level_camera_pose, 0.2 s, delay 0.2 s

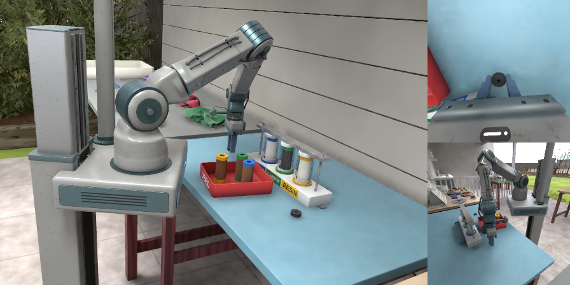R 110 513 1381, -1 100 -1, -20 1 98, 31. Base. Camera 557, 3 34 94, 100 -7 0
R527628595499600499480501598031 B500500500

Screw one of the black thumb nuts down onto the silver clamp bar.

R530605594500600499477500597026
